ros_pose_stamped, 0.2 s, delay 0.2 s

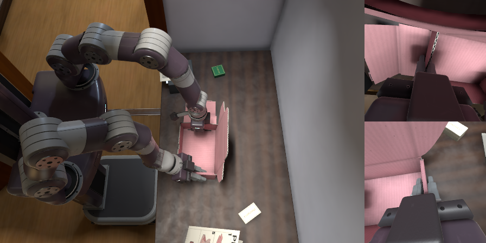R 471 -107 34, 71 -10 -70, -7 -99 7, 17. L 464 96 15, 2 0 -100, -7 -100 0, 6. Base. Camera 468 -394 1119, -6 43 -90, 100 1 -6
right_pose: {position: {x: 0.4714, y: -0.1067, z: 0.0341}, orientation: {x: 0.920, y: -0.019, z: 0.387, w: 0.048}}
right_gripper: {position: 0.0172}
left_pose: {position: {x: 0.4640, y: 0.0963, z: 0.0146}, orientation: {x: 0.999, y: -0.034, z: 0.009, w: 0.001}}
left_gripper: {position: 0.0064}
base: {forward: 0.0000, left: 0.0000, turn_left: 0.000}

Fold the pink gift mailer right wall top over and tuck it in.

right_pose: {position: {x: 0.4710, y: -0.1085, z: 0.0222}, orientation: {x: 0.920, y: -0.023, z: 0.386, w: 0.060}}
right_gripper: {position: 0.0164}
left_pose: {position: {x: 0.4626, y: 0.0954, z: 0.0035}, orientation: {x: 0.999, y: -0.032, z: 0.015, w: 0.002}}
left_gripper: {position: 0.0000}
base: {forward: 0.0002, left: -0.0002, turn_left: 0.000}
